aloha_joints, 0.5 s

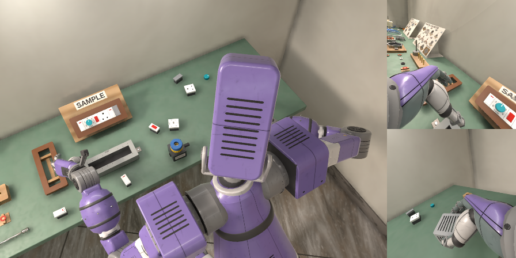R joints 5 68 -15 132 -9 -55 142, 450 -293 94, 62 43 -65, 57 -82 1, 56, tips 15 11 125, 21 82 125, 4 83 125, -12 83 121. L joints 29 28 10 112 10 -65 83, 561 380 131, 67 -31 -67, -42 -91 1, 87, tips 15 5 125, 21 -98 126, 4 -98 126, -13 -99 122. Torso joints 440. Base. Camera -155 229 1210, 47 -24 -85, -49 -87 -2
[0.515, 0.487, 0.183, 1.953, 0.172, -1.132, 1.453, 0.91, 0.015, 0.005, 0.125, 0.021, -0.098, 0.126, 0.004, -0.098, 0.126, -0.013, -0.099, 0.122, 0.094, 1.180, -0.265, 2.308, -0.152, -0.967, 2.472, 0.59, 0.015, 0.011, 0.125, 0.021, 0.082, 0.125, 0.004, 0.083, 0.125, -0.012, 0.083, 0.121, 0.440, 0.000, 0.000, 0.000]

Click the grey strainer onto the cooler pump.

[0.516, 0.487, 0.183, 1.954, 0.171, -1.133, 1.453, 0.91, 0.015, 0.004, 0.125, 0.021, -0.098, 0.126, 0.004, -0.098, 0.126, -0.013, -0.098, 0.122, 0.404, 1.391, -0.538, 2.294, 0.255, -0.403, 2.009, 0.43, 0.015, 0.042, 0.119, 0.021, 0.065, 0.123, 0.004, 0.074, 0.123, -0.012, 0.079, 0.121, 0.440, 0.000, 0.000, 0.000]
